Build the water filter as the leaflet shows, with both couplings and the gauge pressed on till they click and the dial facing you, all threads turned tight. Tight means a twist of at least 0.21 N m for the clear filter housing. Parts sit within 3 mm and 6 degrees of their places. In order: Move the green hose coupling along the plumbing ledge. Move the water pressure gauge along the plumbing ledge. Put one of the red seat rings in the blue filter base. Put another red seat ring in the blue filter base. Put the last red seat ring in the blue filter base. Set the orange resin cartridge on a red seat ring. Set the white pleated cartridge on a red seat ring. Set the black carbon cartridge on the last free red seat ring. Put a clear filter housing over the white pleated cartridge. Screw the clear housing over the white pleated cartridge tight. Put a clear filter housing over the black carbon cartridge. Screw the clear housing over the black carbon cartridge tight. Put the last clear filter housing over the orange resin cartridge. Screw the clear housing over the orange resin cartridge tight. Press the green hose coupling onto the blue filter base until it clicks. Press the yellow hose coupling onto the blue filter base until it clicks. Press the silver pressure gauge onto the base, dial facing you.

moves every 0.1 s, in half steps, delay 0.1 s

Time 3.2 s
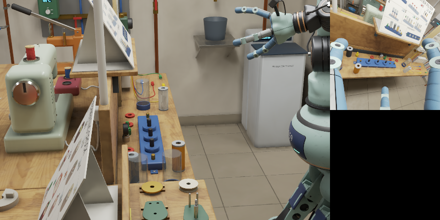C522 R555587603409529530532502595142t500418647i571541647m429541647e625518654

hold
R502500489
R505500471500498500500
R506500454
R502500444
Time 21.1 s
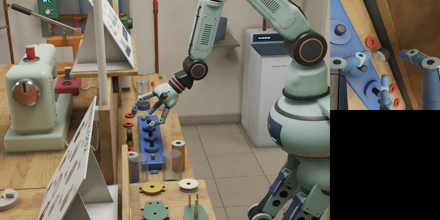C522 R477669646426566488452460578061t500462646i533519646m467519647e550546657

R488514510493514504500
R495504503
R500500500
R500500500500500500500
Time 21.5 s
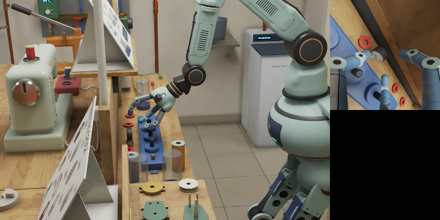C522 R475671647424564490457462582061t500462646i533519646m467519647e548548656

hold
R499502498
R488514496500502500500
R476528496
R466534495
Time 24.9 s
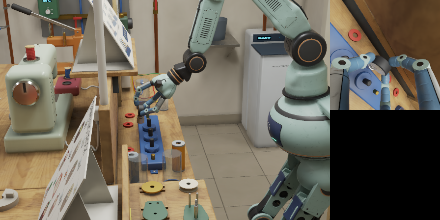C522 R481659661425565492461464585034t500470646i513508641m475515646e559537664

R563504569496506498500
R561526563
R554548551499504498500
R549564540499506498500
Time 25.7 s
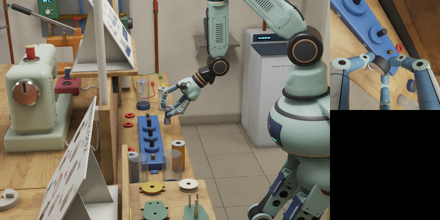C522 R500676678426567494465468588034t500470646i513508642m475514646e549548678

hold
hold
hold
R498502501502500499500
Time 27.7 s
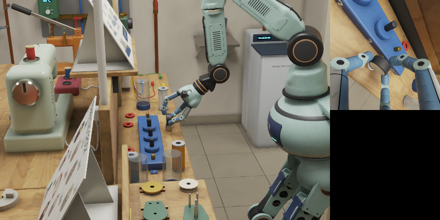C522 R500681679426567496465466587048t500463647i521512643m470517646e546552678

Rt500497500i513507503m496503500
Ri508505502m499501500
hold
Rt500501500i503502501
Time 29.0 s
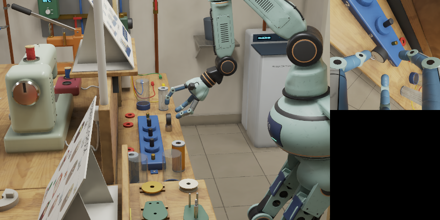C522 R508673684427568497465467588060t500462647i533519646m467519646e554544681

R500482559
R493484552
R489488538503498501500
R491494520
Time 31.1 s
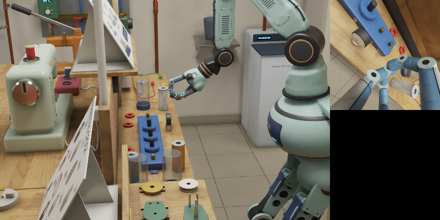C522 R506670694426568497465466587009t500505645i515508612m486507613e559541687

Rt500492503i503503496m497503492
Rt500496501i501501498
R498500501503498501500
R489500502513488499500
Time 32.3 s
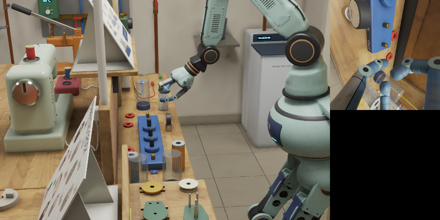C522 R494670698432574500429435528009t500500647i516510608m484509609e558542684

R475500516541462490500
R477502517541462490500
R478504518541462490500
R478504518539462490500
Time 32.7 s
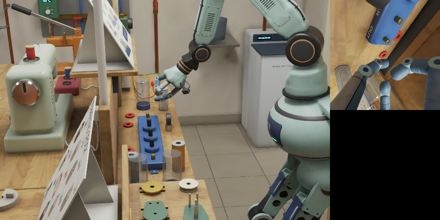C522 R488671703437578505423439481009t500500647i516510608m484509609e557542684

R477504517537462488500
R477504517539460487500
R477504517538460485500
R478504518538460485500
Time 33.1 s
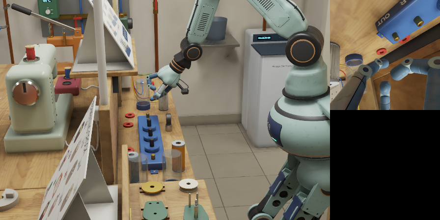C522 R484672706442581509428454447009t500500647i516510608m484509609e555544683

R478506518536460486500
R477506517535460485500
R476508515534458483500
R476508515534458483500
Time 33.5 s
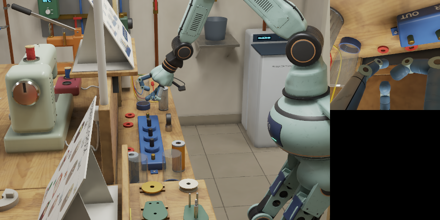C522 R479674710449585514449483416009t500500647i516510608m484509609e552546683

R475508516534456483500
R474510514533456481500
R474510514530458481500
R473512513529458482500
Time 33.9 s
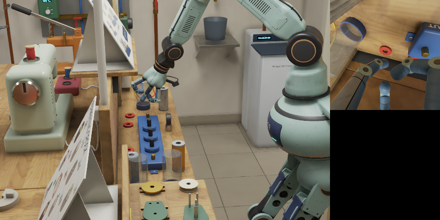C522 R473677713455587519479510403009t500500647i516510608m484509609e548550683

R471512511529456482500
R469512510528454480500
R468512509527456478500
R468514506523460481500
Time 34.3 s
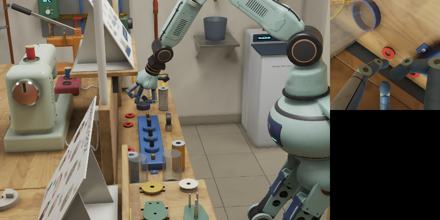C522 R468679715461589522511528405009t500500647i516510608m484509609e544556683

R474512504519466485500
R485508502512480493500
hold
hold
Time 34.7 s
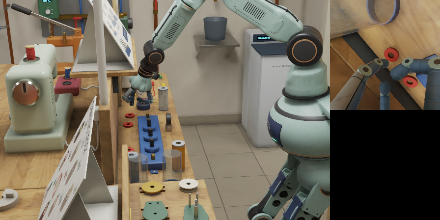C522 R464681715463590524528536411009t500500647i516510608m484509609e541559682

hold
R493518500501500494500
R486534497500500488500
R486540497500500486500
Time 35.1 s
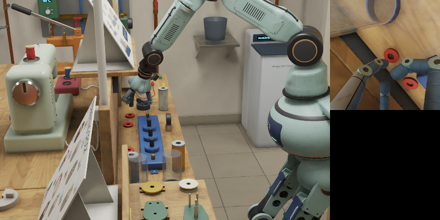C522 R463685715467591524529535411009t500500647i516510608m484509609e539563682

R492536498500500486500
R494530499500500488500
R497520499500500493500
hold
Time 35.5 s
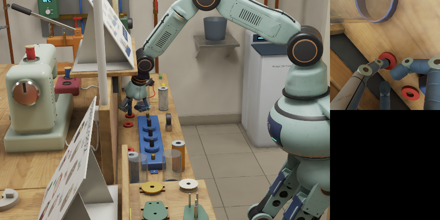C522 R462691715475594525532532411009t500500647i516510608m484509609e535570683

hold
R500500500
hold
R502500499
R519500493498502497500
R536500486497502495500
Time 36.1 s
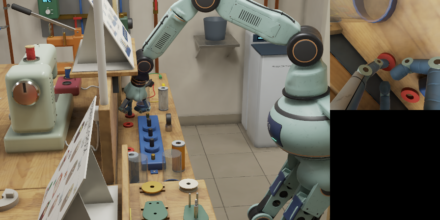C522 R463691714476594524532531411009t500500647i516510608m484509609e535569682

R546500487
R548500493497500499500
R551500498496500498500
R553500502496502498500
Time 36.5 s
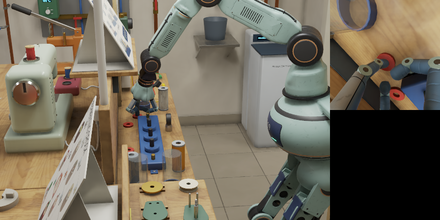C522 R474691712477595522532529410009t500500647i516510608m484509609e539563682

R552500503494502499500
R545500504494502499500
R528500503
hold
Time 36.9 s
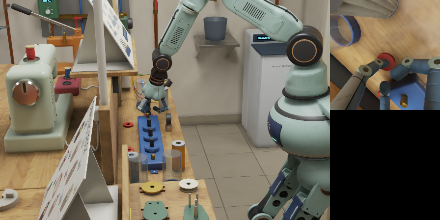C522 R483691713478596520531526409009t500500647i516510608m484509609e542559684

hold
hold
R500486500
R502470499
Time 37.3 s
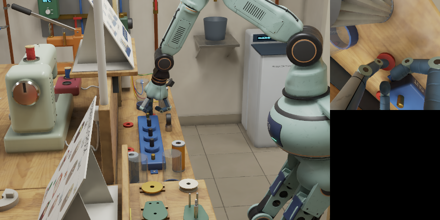C522 R483691713479596520531526409009t500500647i516510608m484509609e542559684

R504460491
R503456482
R502450473
R501446471
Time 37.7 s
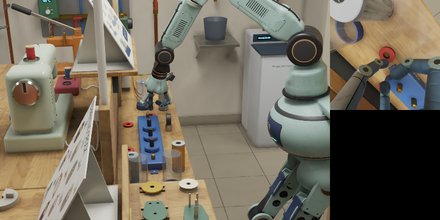C522 R484682710478596520531526409009t500500647i516510608m484509609e547551680

R501454476
R501464483
R499480491
hold
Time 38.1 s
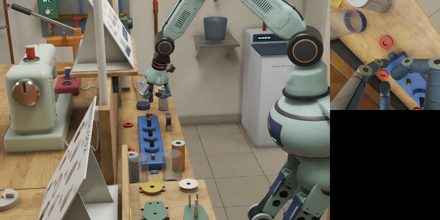C522 R484673705478596520531526409009t500500647i516510608m484509609e551546677

hold
hold
hold
Rt500488505i503502511m497502511
Rt500467509i518510531m482510531
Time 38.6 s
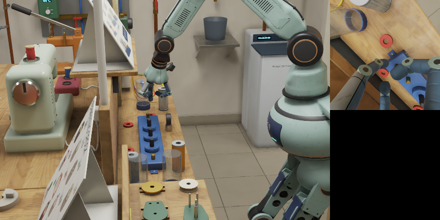C522 R484673705478596520531526409011t500498648i517510611m483510611e551546677

Rt500438505i540523538m460523538
Rt500433496i549528526m451528526
Ri535520509m465520509
hold
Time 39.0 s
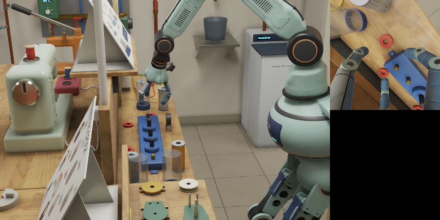C522 R484673706478596520531526409119t500433652i559534649m441534649e551546677

Rt500491496i508504498m492505498
Rt500496498i505503499m495503499
Rt500503499i496498499m504498499
R499502503497504499500t500516500i490494500m510494500
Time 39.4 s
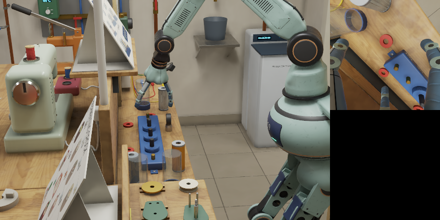C522 R484673706478596520531526409142t500419647i570540647m430541647e551546677

R500504504496506498500t500514500i490494500
R500506504498506497500t500510499i491495499m509495499
R500506504498506497500t500504500i491495500m509495500
R499506506498508497500t500504500i490494500m510495500
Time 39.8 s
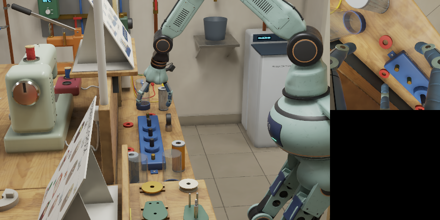C522 R484674706481596519528524407116t500434647i557533647m442533647e550548678

R499506506496508498500t500505500i489494500m510494500
R498506504496508498500t500506500i490494500m510494500
R499506503498508497500t500507500i490494500m510494500
R498506504496508498500t500508500i490494497m510494498
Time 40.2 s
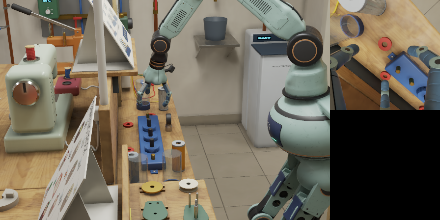C522 R484675707485597518522521405091t500442647i544525647m456526647e548549679

R498506504495508496500t500509500i490494494m510494495
R500508504495508496500t500509500i490494490m510494491
R499506506496508498500t500508500i495497494m505497494
R499506506495510496500t500511494i496498494m504498494
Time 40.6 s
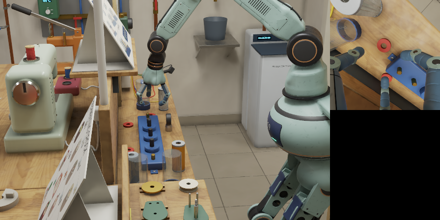C522 R484676708488598515517517403066t500451647i532518639m467519640e547551681

R498506504495510496500t500512490i497499496m504498495
R498506504495508496500t500511488
R499506503496508498500t500507497i496497498m504497498
R500506504496508498500t500499501i500500499m500500499
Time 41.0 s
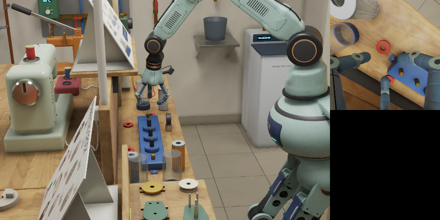C522 R483678709491599512511513401051t500465636i528517634m472517635e546553682

R499506506493508497500t500501498
R498506504493508497500t500503498i497499498m503499498
R499506506495510496500t500507498i491495496m509495496
R499506506495510496500t500500499i501500500m499500500
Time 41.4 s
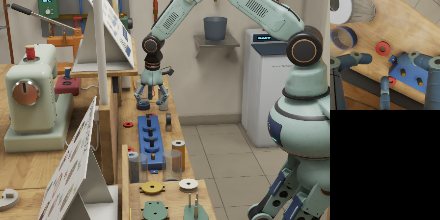C522 R483679710494599509505509401047t500468635i527516633m473516633e544556684

R499506506494508499500t500498498
R500506504494508499500
R500504504495508496500
R499504506495508496500
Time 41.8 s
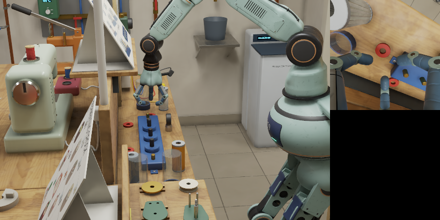C522 R483680711497600505498505400049t500467634i528516633m472516634e543558686

R500504507494508499500
R500506507494508499500
R500506507494506499500
R502504506496506498500
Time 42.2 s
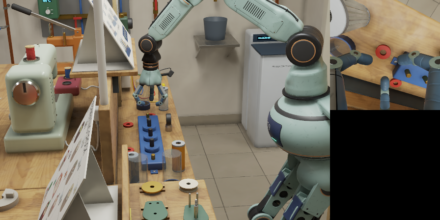C522 R483681712499600502492501400050t500467634i528516633m471516634e543560688

R502504506
R499502503499502498500
hold
hold
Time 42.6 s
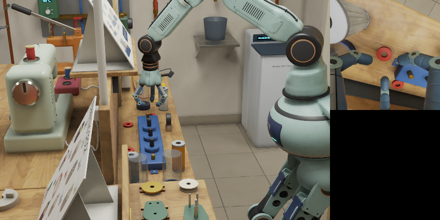C522 R483682713500600500490500401050t500467634i528516633m471516634e542561688

hold
R498518501
R496536500
R496548500
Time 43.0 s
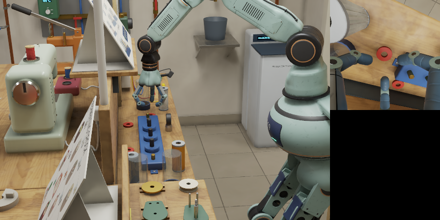C522 R483684713500600500490500401050t500467634i528516633m471516634e541563689

R498548501
R500544500
R500530500
R500514500499500503500
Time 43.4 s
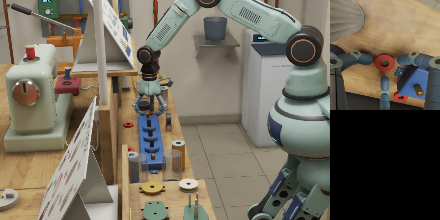C522 R482694713500600500490500401050t500467634i528516633m471516634e538569690

hold
hold
R500500500
hold
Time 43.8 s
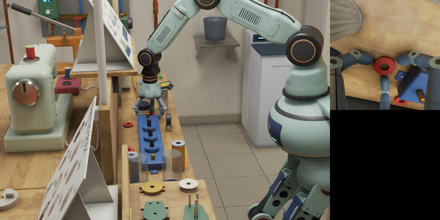C522 R482695713499600500490500401050t500467634i528516633m471516634e538569690

R500502500
Rt500506499i496498499m504498499
hold
Rt500504499m504498499
Rt500502500i496498500m505497500
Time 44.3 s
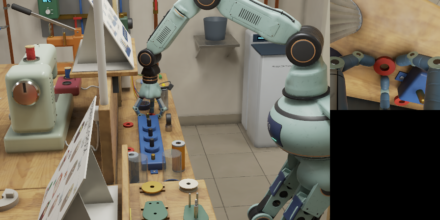C522 R482695713499600500490500401041t500472633i525514632m475514633e538569690

Rt500507500i496498500m505498500
Ri496498500m505498500
Rt500502500i498499500m505497500
R500502500t500499499i497498498m503498498
